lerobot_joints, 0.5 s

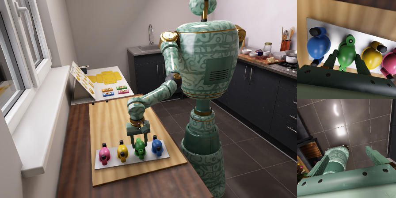R joints 22 10 -2 99 117 164 110, 434 -279 104, 0 0 -100, 0 -100 0, 110. L joints -53 7 104 59 84 -104 -89, -371 554 69, -1 0 -100, 9 100 0, 51. Torso joints 451. Base. Camera -1223 703 695, 89 -22 -40, -27 -96 -6
{"right_j1.pos": 22.2, "right_j2.pos": 9.9, "right_j3.pos": -2.4, "right_j4.pos": 99.3, "right_j5.pos": 116.9, "right_j6.pos": 164.3, "right_j7.pos": 109.9, "right_grip.pos": 100, "left_j1.pos": -52.6, "left_j2.pos": 7.2, "left_j3.pos": 103.8, "left_j4.pos": 58.8, "left_j5.pos": 83.8, "left_j6.pos": -104.0, "left_j7.pos": -89.4, "left_grip.pos": 47, "t1.pos": 451.3, "forward.pos": 0.0, "left.pos": 0.0, "turn_left.pos": 0.0}

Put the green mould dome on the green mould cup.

{"right_j1.pos": 22.2, "right_j2.pos": 9.9, "right_j3.pos": -2.4, "right_j4.pos": 99.4, "right_j5.pos": 116.9, "right_j6.pos": 164.3, "right_j7.pos": 109.9, "right_grip.pos": 100, "left_j1.pos": -51.8, "left_j2.pos": 7.9, "left_j3.pos": 103.2, "left_j4.pos": 56.5, "left_j5.pos": 82.1, "left_j6.pos": -101.4, "left_j7.pos": -91.4, "left_grip.pos": 43, "t1.pos": 451.3, "forward.pos": 0.1, "left.pos": 0.0, "turn_left.pos": 0.0}
